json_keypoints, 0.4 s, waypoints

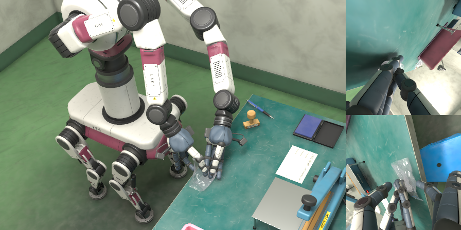R 622 -297 46, 57 -7 -82, -79 24 -57, 53, tips 0 -35 145, 23 99 132, 0 36 146, -23 102 129. L 671 -277 39, 22 -82 -53, 57 -33 75, 0, tips 0 -17 145, 23 -9 155, 0 -25 157, -23 -9 156. Camera 1226 -1113 1268, -46 56 -69, 83 54 -12
{"right": {"points": [553.5, -288.5, 144.1, 650.3, -305.6, 66.3, 593.2, -288.2, 25.2], "thumb": [0.0, -34.5, 145.1], "index": [23.0, 99.0, 132.4], "middle": [0.0, 35.7, 146.5], "ring": [-23.0, 102.5, 129.3]}, "left": {"points": [645.0, -178.7, 102.9, 676.9, -280.2, 46.4, 665.5, -273.5, 31.5], "thumb": [0.0, -17.4, 144.9], "index": [23.0, -8.8, 155.3], "middle": [0.0, -25.5, 157.5], "ring": [-23.0, -9.4, 155.6]}}

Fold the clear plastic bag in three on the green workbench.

{"right": {"points": [564.1, -288.8, 144.4, 656.9, -304.5, 63.8, 608.3, -289.6, 28.7], "thumb": [0.0, -34.2, 144.6], "index": [23.0, 102.8, 128.8], "middle": [0.0, 30.8, 146.7], "ring": [-23.0, 102.0, 129.5]}, "left": {"points": [645.2, -179.2, 101.9, 677.2, -280.6, 45.4, 665.7, -273.9, 30.4], "thumb": [0.0, -34.7, 133.7], "index": [23.0, -9.0, 155.4], "middle": [0.0, 27.1, 137.5], "ring": [-23.0, -9.3, 155.6]}}
